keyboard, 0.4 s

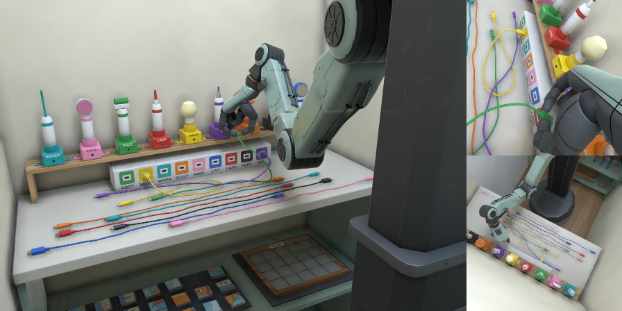R 16 396 1246, 15 99 3, -96 14 26, 2, tips 22 42 128, 26 72 131, 8 54 75, -13 52 67. Base. Camera 533, -1 35 94, 100 2 0

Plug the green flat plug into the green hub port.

> a80 f3 s36 q12 x2 thumb -1 -9 5 index -1 7 6
